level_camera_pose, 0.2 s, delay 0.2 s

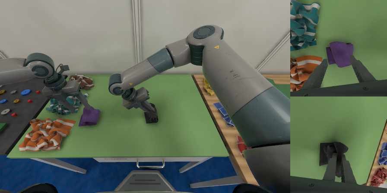R 35 508 347, 57 82 7, 82 -57 10, 13. L -339 464 330, 8 100 2, 99 -8 14, 70. Base. Head 0 48. Camera 1369, 0 75 67, 100 0 0
R509627337557582507582443510013 L415616333508600502599492514070 B500500500 E500500

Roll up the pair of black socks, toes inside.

R505630336564577510576436511006
